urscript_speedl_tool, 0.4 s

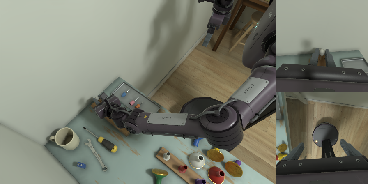R 326 519 617, 0 100 0, 46 0 89, 110. L -188 716 395, -61 46 65, 74 4 67, 18. Camera 1611, 1 85 52, 100 -1 0

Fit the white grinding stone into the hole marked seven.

speedl(in_tool([0.000, 0.000, 0.000, 0.00, 0.00, 0.00]), a=5) # right
rq_move(0) # right
speedl(in_tool([-0.005, -0.010, 0.014, -0.03, 0.08, -0.09]), a=5) # left
rq_move(255) # left
